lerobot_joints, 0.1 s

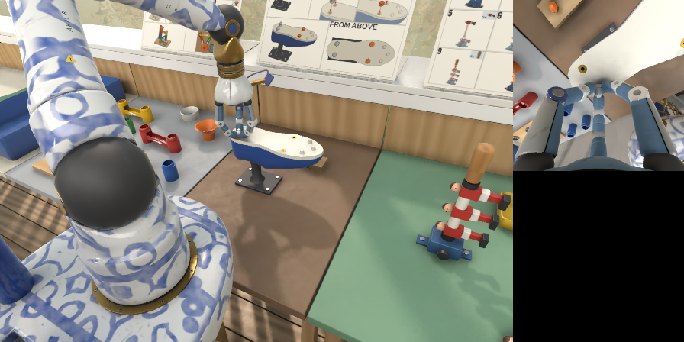R joints -64 47 -71 115 54 60 123, 465 82 165, 0 0 -100, -92 -40 -1, 11, tips 0 -13 145, 13 6 145, -11 7 145. Torso joints 581. Base. Camera -114 -328 589, 67 42 -61, 49 -87 -7
{"j1.pos": -63.9, "j2.pos": 47.3, "j3.pos": -70.7, "j4.pos": 114.5, "j5.pos": 53.6, "j6.pos": 59.7, "j7.pos": 123.4, "grip.pos": 7, "thumb_x.pos": 0.0, "thumb_y.pos": -13.1, "thumb_z.pos": 145.5, "index_x.pos": 13.0, "index_y.pos": 5.9, "index_z.pos": 145.4, "middle_x.pos": -10.6, "middle_y.pos": 6.7, "middle_z.pos": 145.2, "t1.pos": 580.7, "forward.pos": 0.0, "left.pos": 0.0, "turn_left.pos": 0.0}

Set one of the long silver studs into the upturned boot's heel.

{"j1.pos": -63.5, "j2.pos": 47.5, "j3.pos": -70.6, "j4.pos": 113.9, "j5.pos": 53.4, "j6.pos": 60.5, "j7.pos": 124.1, "grip.pos": 0, "thumb_x.pos": 0.0, "thumb_y.pos": -9.6, "thumb_z.pos": 144.5, "index_x.pos": 7.5, "index_y.pos": 3.9, "index_z.pos": 143.4, "middle_x.pos": -6.6, "middle_y.pos": 3.7, "middle_z.pos": 143.2, "t1.pos": 580.5, "forward.pos": 0.0, "left.pos": 0.0, "turn_left.pos": 0.0}
